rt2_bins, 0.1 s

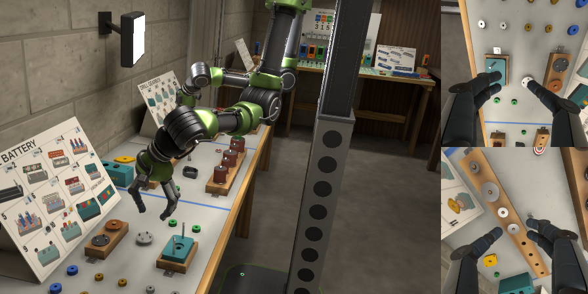R 457 -68 135, -1 0 -100, -92 39 1, 39, tips 0 -29 145, 12 28 147, -12 28 147. L 301 621 150, 0 0 -100, 100 -3 0, 43, tips 0 30 145, 12 -29 146, -12 -29 147. Base. Camera -19 1394 648, 20 -91 -36, -97 -24 8

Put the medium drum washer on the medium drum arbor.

0 131 126 126 128 128 128 176 128 128 128 128 128 128 128 128 128 128 128 128 128 128 128 169 128 128 128 128 128 128 128 128 128 128 128 128
